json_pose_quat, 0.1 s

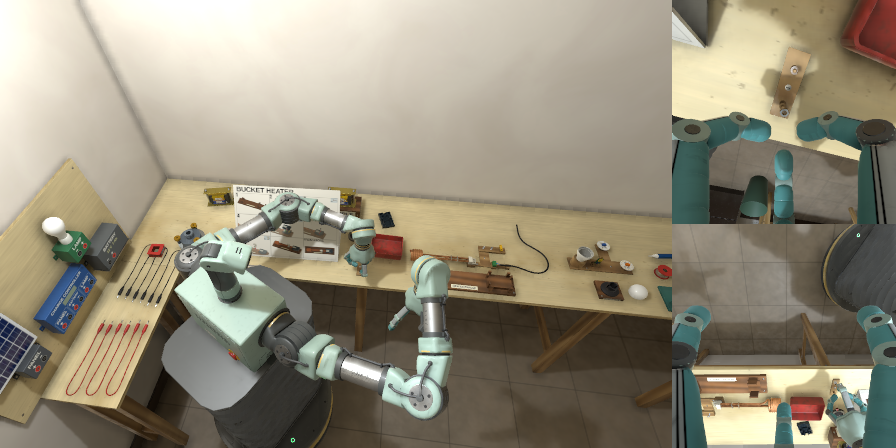R 330 -439 256, 0 0 -100, 0 100 0, 142, tips 0 -82 147, 71 41 147, -71 41 147. L 484 -137 52, 0 0 -100, 97 -22 0, 27, tips 0 22 132, 19 -11 132, -19 -11 133. Base. Camera -201 -574 1300, 50 40 -77, 61 -79 -2
{"right": {"position": [0.330, -0.439, 0.256], "rotation": [0.001, 0.000, -1.000, -0.001], "gripper": 0.142, "thumb": [0.000, -0.082, 0.147], "index": [0.071, 0.041, 0.147], "middle": [-0.071, 0.041, 0.147]}, "left": {"position": [0.484, -0.137, 0.052], "rotation": [0.001, -0.782, -0.623, -0.001], "gripper": 0.027, "thumb": [0.000, 0.022, 0.132], "index": [0.019, -0.011, 0.132], "middle": [-0.019, -0.011, 0.133]}, "base": [0.000, 0.000, 0.000]}

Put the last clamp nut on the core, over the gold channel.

{"right": {"position": [0.330, -0.439, 0.255]}, "left": {"position": [0.484, -0.136, 0.047], "gripper": 0.028, "middle": [-0.019, -0.011, 0.132]}}
